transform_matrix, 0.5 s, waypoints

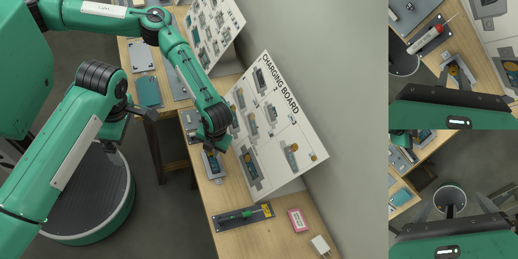R 480 -145 296, 0 0 -100, 0 -100 0, 110. L 701 -10 43, -2 0 -100, 93 -38 -2, 25. Base. Camera 689 -462 876, -6 54 -84, 99 13 2
right matrix: 1.000 -0.001 -0.002 0.480 -0.001 -1.000 0.001 -0.145 -0.002 -0.001 -1.000 0.296; gripper: 0.110
left matrix: 0.379 0.925 -0.016 0.701 0.925 -0.379 0.002 -0.010 -0.004 -0.016 -1.000 0.043; gripper: 0.025
base: 0.000 0.000 0.000

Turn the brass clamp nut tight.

right matrix: 1.000 -0.001 -0.001 0.480 -0.001 -1.000 -0.001 -0.145 -0.001 0.001 -1.000 0.296
left matrix: 0.884 0.467 -0.022 0.701 0.468 -0.884 0.009 -0.008 -0.016 -0.018 -1.000 0.044; gripper: 0.000
